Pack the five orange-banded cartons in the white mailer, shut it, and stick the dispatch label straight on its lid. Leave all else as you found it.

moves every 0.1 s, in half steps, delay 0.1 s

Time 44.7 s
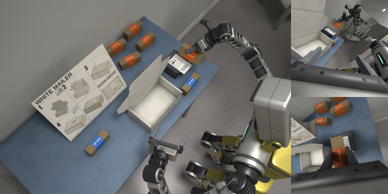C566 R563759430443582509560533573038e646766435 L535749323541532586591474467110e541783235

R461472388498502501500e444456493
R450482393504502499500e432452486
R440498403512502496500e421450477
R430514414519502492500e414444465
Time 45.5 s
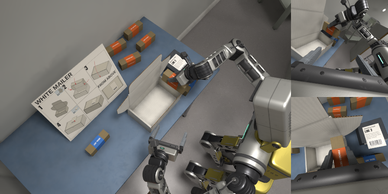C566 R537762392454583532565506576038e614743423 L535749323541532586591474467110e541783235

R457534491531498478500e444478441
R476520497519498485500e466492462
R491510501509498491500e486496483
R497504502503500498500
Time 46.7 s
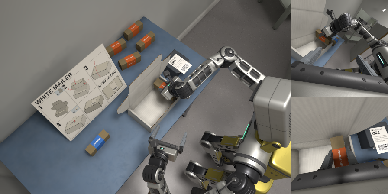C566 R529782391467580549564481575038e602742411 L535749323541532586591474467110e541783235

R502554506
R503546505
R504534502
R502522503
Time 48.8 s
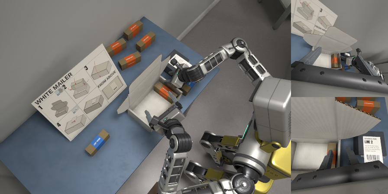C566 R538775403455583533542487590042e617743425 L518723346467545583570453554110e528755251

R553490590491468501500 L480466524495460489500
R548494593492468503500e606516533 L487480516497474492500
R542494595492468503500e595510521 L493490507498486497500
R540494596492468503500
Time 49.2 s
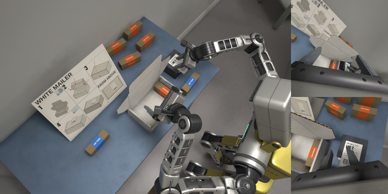C566 R548773421448584518523493597042e641746435 L514717350451551571551450571110e527742264

R538494596493468505500
R535496588495470506500
R527498567495478503500
R517498542498486501500
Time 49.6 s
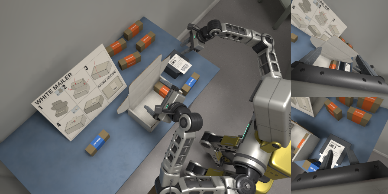C566 R557771444443582499497499600042e656749437 L514716350449551569549451572110e527741265

R508500519
R502500506500498500500
R501500502
hold
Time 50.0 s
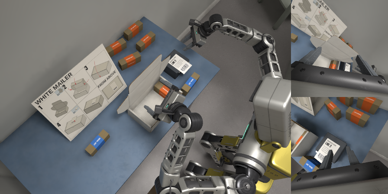C566 R559771447443582496493500600042e657750437 L514716350450551570549451572110e527741265

B501500500
B508500502
B520500504
L497504502500500500500 B534500507
B546500510
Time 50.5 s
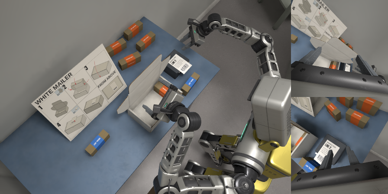C566 R555771449443582496492500600042e653750439 L511716351449551569549451572110e524741266

B555501512
B559501512
L497500499 B559501512
B555500511
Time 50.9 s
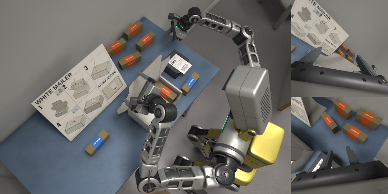C566 R530771457443582494489500599042e629750451 L489717359447551568546451574110e505741274

B548500510
B537500508
B524501506
B510500502
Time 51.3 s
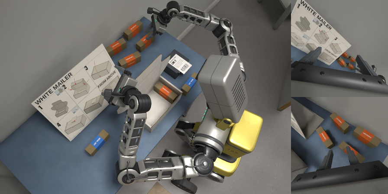C566 R506772465443582492486500599042e606750461 L468717365445551566544451575110e488741281

hold
hold
R500500500
hold
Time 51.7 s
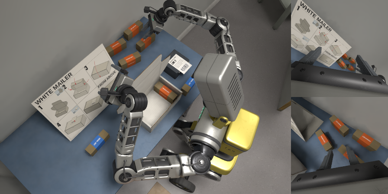C566 R504771466443582492485500599042e603750463 L467716366444551566544451575110e486741281

hold
hold
R489508486500494500524
R473516467500486500500
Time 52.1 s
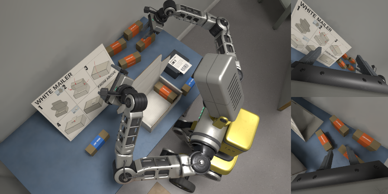C566 R504771465443582491485500599042e603750463 L466716366444551566544451575110e486741281

R453528444500474500500
R437536426500466500500
R432542417500464500500
R436540419500466500500
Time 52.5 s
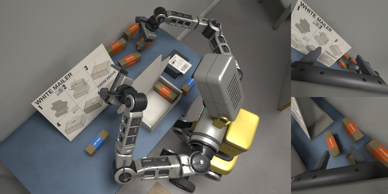C566 R493778452447582480464500593066e594752461 L466716366444551566544451575110e486741281

R451532436500472500500
R467520459500482500500
R484508481
R496502493
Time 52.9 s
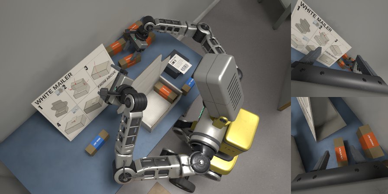C566 R483784440451582470448500586066e581755457 L466716366444551566544451575110e486741281

hold
hold
R501500502500498500500
hold
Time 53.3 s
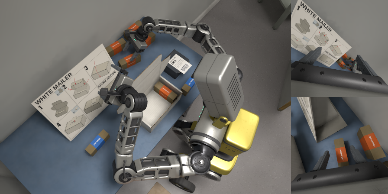C566 R483784439451582470448500586066e580755457 L466716366444551566544451575110e486741281

R500506500
R497520499
R493534497
R492546495
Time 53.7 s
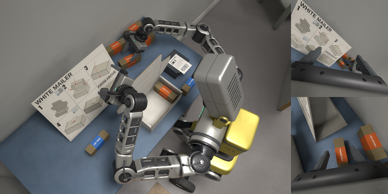C566 R483787439451582470447500585066e580756457 L466716366444551566544451575110e486741281

R492546495
R492538495
R493522497
R497510499
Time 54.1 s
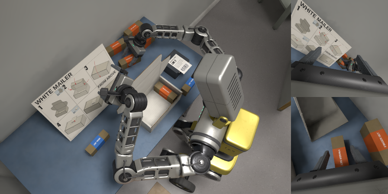C566 R481796438452582470447500585066e579760456 L466716366444551566544451575110e486741281

hold
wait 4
R502498499
hold
hold
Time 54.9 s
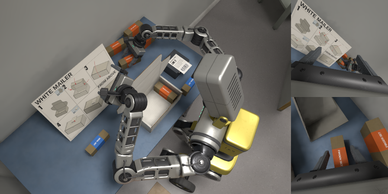C566 R481797438451582470448500585066e579760456 L466716366444551566544451575110e486741281

hold
R500500500500500500460
R500500500500500500460
R500500500500500500460
R500502500500500500490
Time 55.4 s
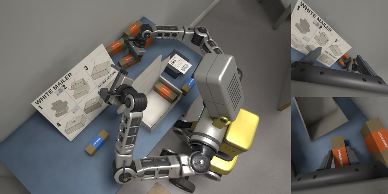C566 R481796438451582470448500585038e579760456 L466716366444551566544451575110e486741281

R500502500500500500490
R500502500500500500490
R503490501500504500500
R508472502502510499500
R525446506505518497500
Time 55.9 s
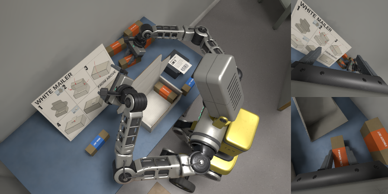C566 R482795438451582471450500586038e580760457 L466716366444551566544451575110e486741281

R550426510508524493500
R573416510507528489500e551448516
R589420510506528487500
R600426508507526484500
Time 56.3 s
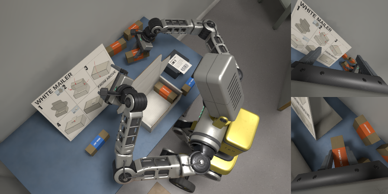C566 R494779440452586485467498594038e588752460 L466716366444551566544451575110e486741281

R607432504507526484500
R609436500505524485500
R614444495502522485500
R617448489503522486500
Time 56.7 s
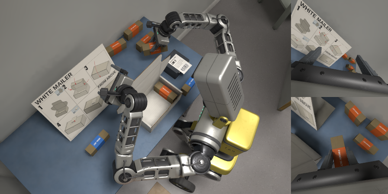C566 R514766441458591497483496598038e601744462 L466716366444551566544451575110e486741281

R616452480506522487500
R613460468506522487500
R609468452506522490500
R593480433507522496500e523474491
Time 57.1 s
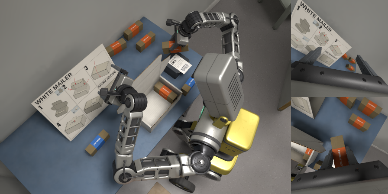C566 R542755435467594508502492600038e613741462 L466716366444551566544451575110e486741281

R567496416509522499500
R533512406511522503500
R495526398513522506500e417430482
R467534397515520510500e395402460
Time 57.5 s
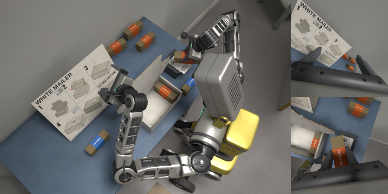C566 R554755417468592522519484597038e612734461 L466716366444551566544451575110e486741281

R445538400516520511500e374396437
R432538405514522512500e362406412
R422536411514524512500e368416388
R417530419515526510500e379436374
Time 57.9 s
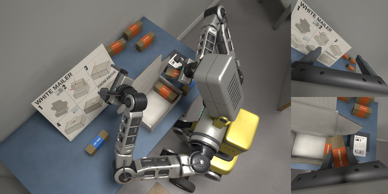C566 R542764396465586538537475589038e585713447 L466716366444551566544451575110e486741281

R417526426515530510500e391462372
R427518439513528506500e424470380
R447508457509524504500e457476404
R468502477507516503500
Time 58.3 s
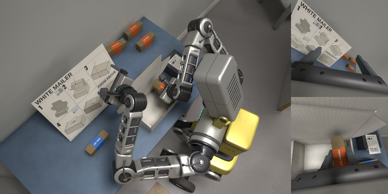C566 R525768382471579555557468576038e563703420 L466716365444551566544451575110e486741281

R485500490503508501500
R496500498500502500500
hold
hold
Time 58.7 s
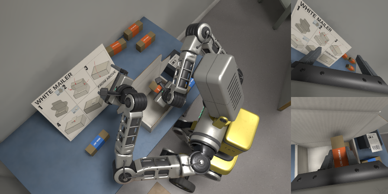C566 R523768380473577558561467572038e560701412 L466716366444551566544451575110e486741281

R498518501
R497538502
R495554503
R496562505
